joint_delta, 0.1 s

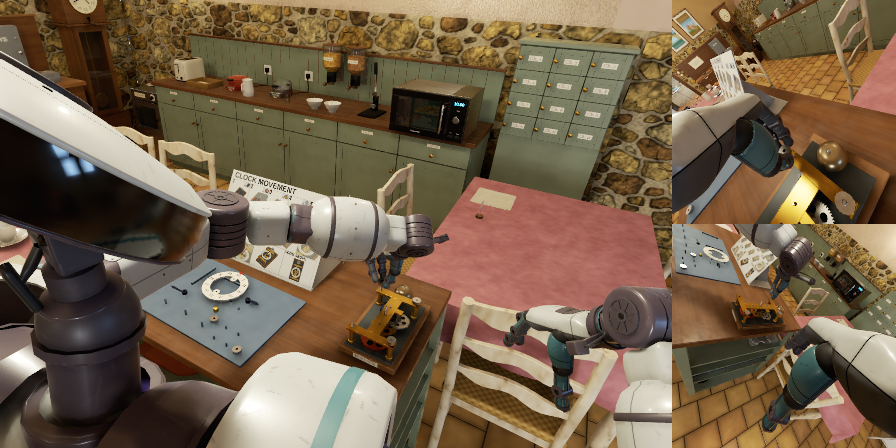R joints 10 55 26 124 75 -89 -10, 495 -455 251, 0 0 -100, 87 50 -1, 119, tips 21 -14 152, 30 130 154, 6 130 155. L joints 94 1 -97 63 49 -96 114, 822 -114 121, 2 3 -100, -66 -75 -4, 12, tips 21 -40 154, 34 -72 155, 8 -74 154. Torso joints 543. Base. Camera -108 -245 837, 83 25 -50, 30 -95 3

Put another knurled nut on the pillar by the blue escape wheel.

Rt500500500i500500500 L497498501492501503494488t503488497i498508497m500506498 B500500500
